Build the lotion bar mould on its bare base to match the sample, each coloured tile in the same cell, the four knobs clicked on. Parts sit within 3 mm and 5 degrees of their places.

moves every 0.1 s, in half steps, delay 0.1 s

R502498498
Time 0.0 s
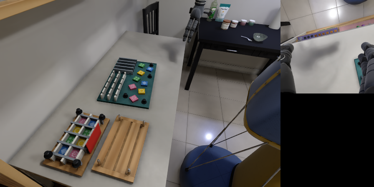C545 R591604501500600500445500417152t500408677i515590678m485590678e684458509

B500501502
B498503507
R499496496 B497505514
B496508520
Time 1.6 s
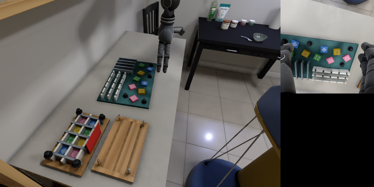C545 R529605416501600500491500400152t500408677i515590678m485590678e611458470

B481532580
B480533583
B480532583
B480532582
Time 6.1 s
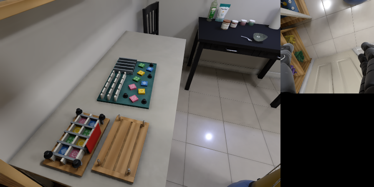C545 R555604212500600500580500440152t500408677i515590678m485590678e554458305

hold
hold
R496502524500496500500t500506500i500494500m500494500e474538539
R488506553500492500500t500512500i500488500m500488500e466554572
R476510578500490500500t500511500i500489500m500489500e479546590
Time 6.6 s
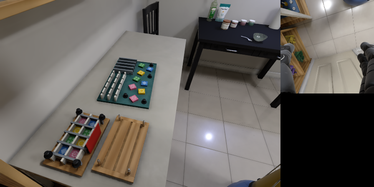C545 R554605217500600500581500442146t500415677i515583679m485583679e550464313

R473510593501488502500t500509499i500490499m500490499e501524590
R476510598501486502500t500507499i500489499m500489499e512520594
R473510597501484502500t500506500i500489500m500489500e510530599
R473512597503486501500t500506500i500488500m500488500
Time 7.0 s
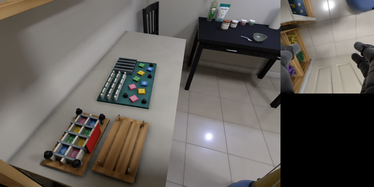C545 R548608236500600499586500450124t500425676i515571678m485571678e551468330

R472512595503486501500t500507500i500487500m500487500
R472512593501486502500t500508500i500488500m500488500e527524585
R473512593503486501500t500508500i500488500m500488500e544488563
R475508592504488503500t500509500i500488500m500488500e546486558
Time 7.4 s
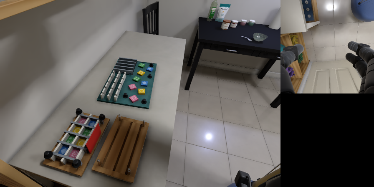C545 R542612257501600499592499460101t500433677i515556678m485556678e556476352

R473508593502488504500t500509500i500488500m500488500e543502566
R471510596501486502500t500510500i500488500m500488500e543504566
R470512599503486501500t500510500i500488500m500488500e545496556
R470512599503486501500t500510500i500495500m500495500e547490546
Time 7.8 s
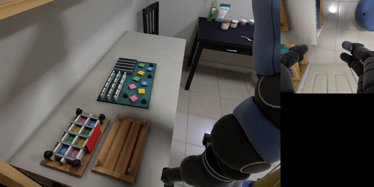C545 R535614278500600499595499470075t500445677i515542678m485542678e566474367

R472510598501486502500t500512500i500495500m500495500
R474510599501486502500t500512500i500496500m500496500
R472510600501486502500t500512500
R472510598503486501500t500507499i500493499m500493499
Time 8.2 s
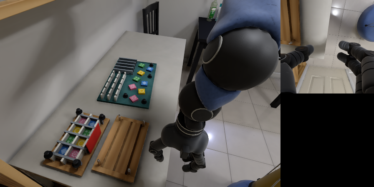C545 R529618300501600499598499481054t500459677i515535678m485535678e578472378

R470510599504486503500t500503500i500499500m500499500
R470512599501486502500t500501500i500501500m500501500
R471510601501486502500
R472512600501484502500t500501500
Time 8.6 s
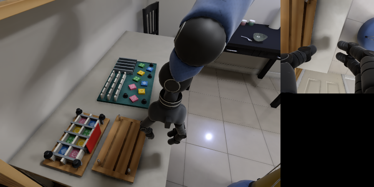C545 R521621323500600499600499492047t500464677i515533678m485533678e587469383

R472512600501484502500
R472512598501486502500
R472512598501486502500
R472510598501486502500
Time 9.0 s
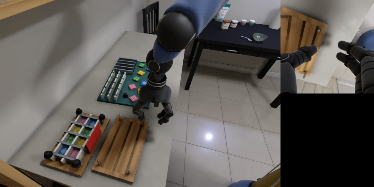C545 R515624345500600499600500504047t500464677i515534678m485534678e592468385

R472510598501486502500
R472512598501486502500
R472512600503486501500
R472512598503486501500
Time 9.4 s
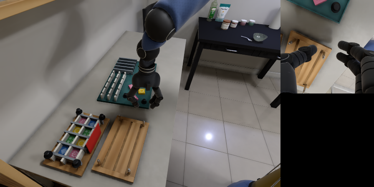C545 R507628370501600499599499517047t500464677i515534678m485534678e592469386

R470512599501486502500
R472512598501486502500
R472512598501484502500
R472510598502484504500
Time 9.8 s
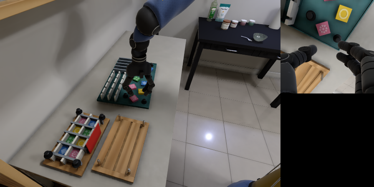C545 R500631392501600499596500528047t500464677i515534678m485534678e588472387

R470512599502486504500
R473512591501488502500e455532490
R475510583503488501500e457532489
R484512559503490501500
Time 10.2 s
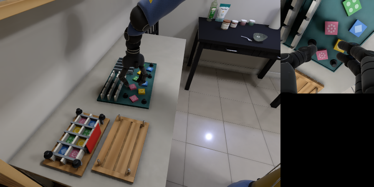C545 R494634411500600499593500537047t500464677i515534678m485534678e583476386

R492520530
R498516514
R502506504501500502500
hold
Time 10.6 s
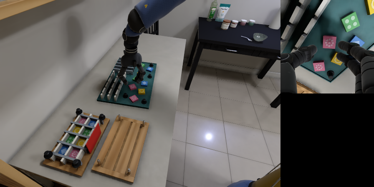C545 R493638418500600500592500540047t500464677i515534678m485534678e580481386

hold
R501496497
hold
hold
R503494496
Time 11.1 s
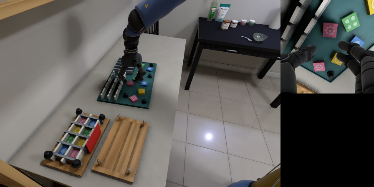C545 R492638418500600500592500540047t500464677i515534678m485534678e580480386

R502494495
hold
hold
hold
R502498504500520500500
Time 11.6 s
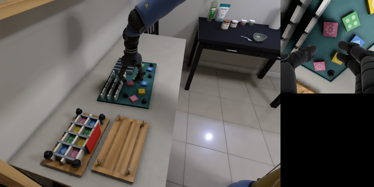C545 R492638418500600500592500540047t500464677i515534678m485534678e580480386

R500498509500542500500
R498498514500560500500
R497498517500574500500
R495498518499582498500
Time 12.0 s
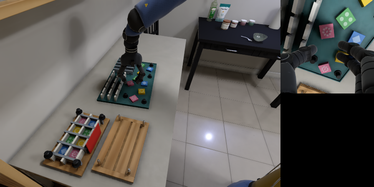C545 R492638420500600500599500512047t500464677i515534678m485534678e582483390

R496500515499584498500
R496502515502582499500
R495500518502582499500
R495498518499580498500e497554526
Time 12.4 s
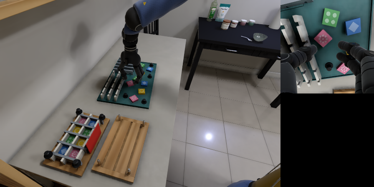C545 R491639423500600500587500450047t500464677i515534678m485534678e585490397

R496498515499578498500e497554526
R496500511502560499500
R499498507502540499500
R501498502500520500500
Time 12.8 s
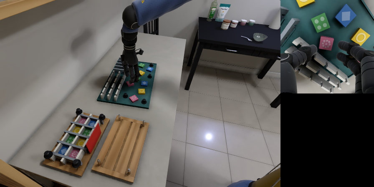C545 R490639427500600500546500411047t500464677i515534678m485534678e588498403

R502496499500506500500
hold
hold
R502516499
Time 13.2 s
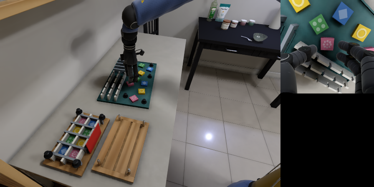C545 R490639428500600500538500407047t500464677i515534678m485534678e588499404

R502534499502498499500
R502538499
R502530499
R504516498
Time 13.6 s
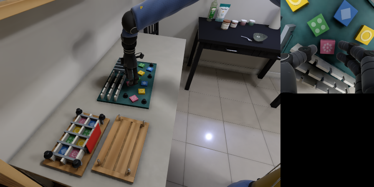C545 R490646428500600500539500408047t500464677i515534678m485534678e585503404

hold
hold
Rt500504500i500496500m500496500
Rt500505500i500495500m500495500
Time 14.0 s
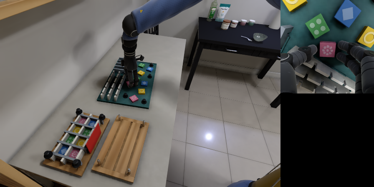C545 R490648428500600500539500408047t500465677i515534678m485534678e586503404

Rt500505500
Rt500505500i500495500m500495500
Rt500505500i500496500m500496500
Rt500501500i500499500m500499500
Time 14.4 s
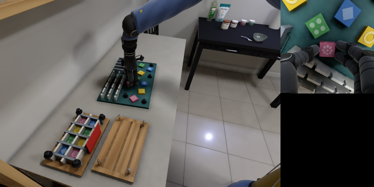C545 R490648428500600500539500408035t500471677i515528678m485528678e585503404

Rt500503499i500498499m500498499
Rt500507497i500495498m500495498
Rt500510497i500493498m500493498
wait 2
R501474493500498500500i500493498m500493498
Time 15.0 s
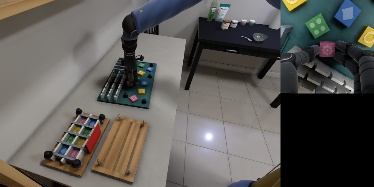C545 R490648428500600500539500408033t500472676i515528678m485528678e585503404

R499452485500496500500
R501450464500490500500
R500462440500482500500
R497476419500474500500
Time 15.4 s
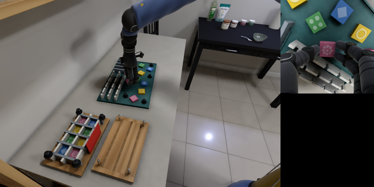C545 R490640424500600500543500410033t500472676i515528677m485528677e587498403

R494484405500470500500
R494488401499468498500e479498484
R495488398497468499500
R495488398498468501500
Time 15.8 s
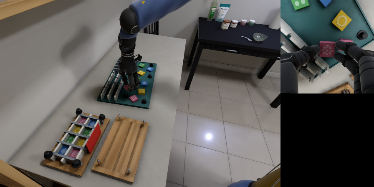C545 R488637405500600501561501421033t500472676i515528677m485528677e586493400

R498486399500468500500
R497486402500468500500
R497488402497468499500
R496488400497468499500
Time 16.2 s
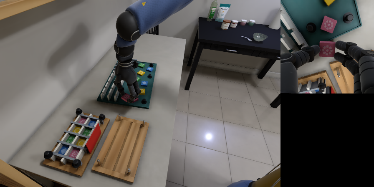C545 R487634382500600501579501439033t500472676i515528677m485528677e583490395

R495486398498468501500
R496486400498468501500
R498486408500470500500e466518481
R499490428500478500500
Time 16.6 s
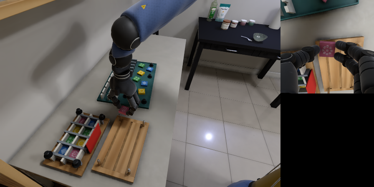C545 R485632357500600500593500463033t500472676i515528677m485528677e576490390

R501494451497484499500
R501494475
hold
hold
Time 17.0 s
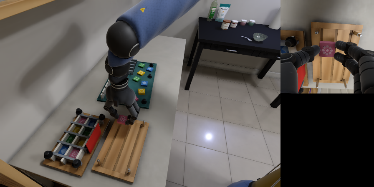C545 R485631348500600500596500473033t500472676i515528677m485528677e574491388

hold
hold
hold
R504496503
hold
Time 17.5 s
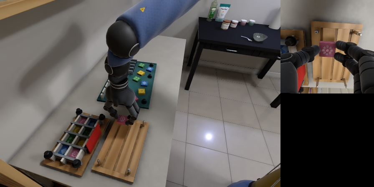C545 R485631348500600500596500472033t500472676i515528677m485528677e574491388

hold
hold
R506514499501498502500
R509532500
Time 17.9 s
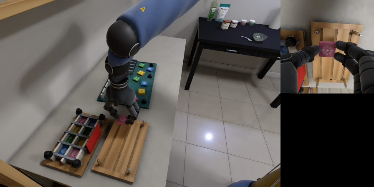C545 R485632348500600500596500473033t500472676i515528677m485528677e574491389

R507542501
R504544500501500502500
R504540500
R504532500
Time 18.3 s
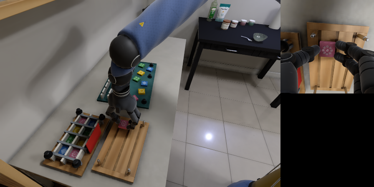C545 R486642348499600500596501473033t500472676i515528677m485528677e572495389

R504516500
hold
R502496499
hold
hold
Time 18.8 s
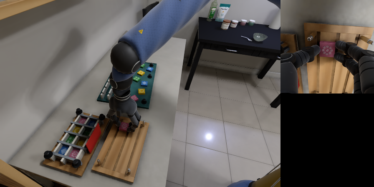C545 R486645348499600500596501473033t500472676i515528677m485528677e570497389

R502498499502500499500
Rt500507498i500495499m500495499
R502498499t500502500i500498500m500498500
Rt500499500i500501500m500501500
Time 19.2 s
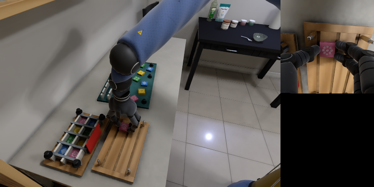C545 R486646348500600501596501473033t500472676i515528677m485528677e570498388

Rt500498500i500502500m500502500
Rt500497500i500503500m500503500
Rt500497500i500503500m500503500
Rt500497500
hold
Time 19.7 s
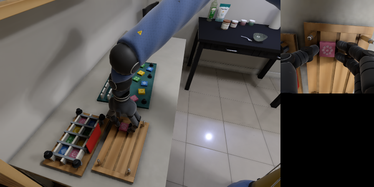C545 R486646348500600501596501473040t500468677i515531678m485531678e570498388

Ri500501500m500501500
Rt500499500i500501500m500501500
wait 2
R504474503
R505448506500498500500
R510434517500496500500
